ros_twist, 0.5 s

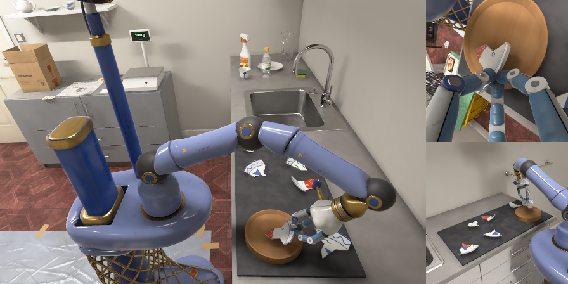R 495 -146 104, -57 21 -79, 77 -19 -61, 1, tips 0 -11 147, 5 5 146, -7 5 145. Base. Camera 325 -633 767, -9 81 -57, 100 5 -7

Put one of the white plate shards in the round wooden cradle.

twist: {linear: {x: 0.008, y: -0.086, z: -0.004}, angular: {x: 0.04, y: 0.01, z: -1.10}}
gripper: {position: 0.000}
thumb: {thumb_x: 0.000, thumb_y: 0.000, thumb_z: 0.000}
index: {index_x: 0.000, index_y: 0.000, index_z: 0.000}
middle: {middle_x: 0.000, middle_y: 0.000, middle_z: 0.000}
cmd_vel: {linear: {x: 0.000, y: 0.000}, angular: {z: 0.000}}
